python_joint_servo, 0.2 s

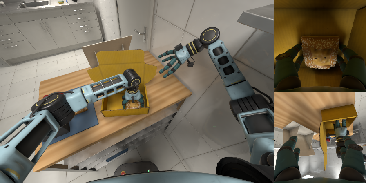R joints 51 41 -28 81 95 -89 -143, 567 -194 1122, 14 73 -67, -98 21 2, 112, tips 19 -66 131, 19 66 131, -19 66 131, -19 -66 131. L joints 65 8 -81 76 -116 88 -26, 470 -21 920, 0 0 -100, -3 -100 0, 95, tips 19 56 131, 19 -55 131, -19 -56 131, -19 56 131. Torso joints 787. Base. Head -6 52. Camera 129 -10 1480, 61 -6 -79, -11 -99 0
right.servo_j([0.895, 0.718, -0.483, 1.409, 1.656, -1.555, -2.497])
right.gripper.move(0.112)
right.move_thumb(0.019, -0.066, 0.131)
right.move_index(0.019, 0.066, 0.131)
right.move_middle(-0.019, 0.066, 0.131)
right.move_ring(-0.019, -0.066, 0.131)
left.servo_j([1.130, 0.144, -1.417, 1.326, -2.016, 1.542, -0.445])
left.gripper.move(0.095)
left.move_thumb(0.019, 0.056, 0.131)
left.move_index(0.019, -0.055, 0.131)
left.move_middle(-0.019, -0.056, 0.131)
left.move_ring(-0.019, 0.056, 0.131)
torso.move(0.787)
base.move(0.000, 0.000, 0.000)
head.move(-0.106, 0.907)

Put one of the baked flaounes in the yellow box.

right.servo_j([0.895, 0.717, -0.484, 1.413, 1.654, -1.554, -2.494])
right.move_index(0.019, 0.067, 0.132)
right.move_ring(-0.019, -0.066, 0.132)
left.servo_j([1.072, 0.296, -1.343, 1.494, -1.990, 1.409, -0.460])
left.gripper.move(0.096)
left.move_index(0.019, -0.055, 0.132)
